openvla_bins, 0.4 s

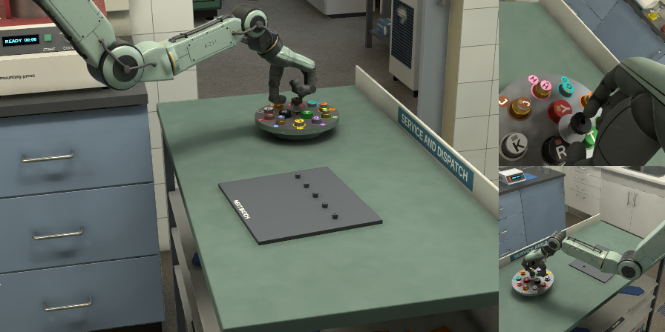R 110 -161 2077, 6 91 41, 87 -25 43, 21, tips 23 27 129, 23 84 130, 8 52 89, -13 48 80. Base. Camera 1640, -3 -92 -39

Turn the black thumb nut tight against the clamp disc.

129 132 118 128 128 128 54 128 128 128 128 129 129 128 128 128 128 128 128 128 128 128
